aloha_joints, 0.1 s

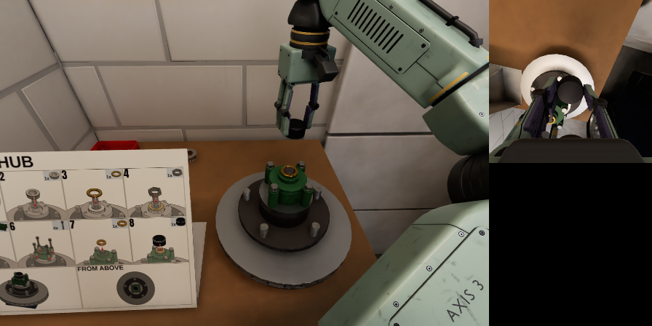R joints 60 114 -64 90 117 -115 23, 675 -75 244, -1 0 -100, 32 -95 -1, 45. Torso joints 600. Base. Camera 241 5 489, 76 5 -64, 7 -100 0
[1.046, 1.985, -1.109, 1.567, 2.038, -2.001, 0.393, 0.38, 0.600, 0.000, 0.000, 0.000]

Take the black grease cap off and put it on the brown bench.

[0.967, 1.930, -1.184, 1.477, 1.920, -1.965, 0.173, 0.27, 0.600, 0.000, 0.000, 0.000]
